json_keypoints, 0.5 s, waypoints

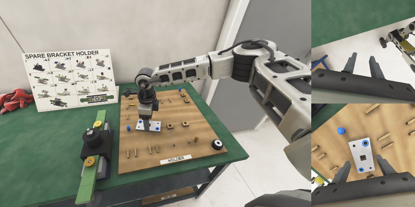R 467 -121 855, 0 0 -100, 90 -44 0, 72. L 291 435 979, -1 0 -100, -62 -79 0, 36. Base. Head -20 40. Camera 120 -29 1259, 72 -26 -65, -34 -94 0
{"right": {"points": [467.0, -120.9, 975.4, 425.3, -100.9, 855.5, 508.1, -141.8, 855.4]}, "left": {"points": [292.1, 435.4, 1098.7, 274.0, 413.4, 978.8, 308.5, 457.4, 978.5]}, "base": [0.0, 0.0, 0.000], "head": [-0.350, 0.701]}

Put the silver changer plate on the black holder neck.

{"right": {"points": [466.6, -121.0, 945.9, 424.9, -100.8, 825.9, 507.6, -142.0, 825.8]}, "left": {"points": [292.3, 435.4, 1098.6, 274.1, 413.4, 978.8, 308.7, 457.4, 978.5]}}
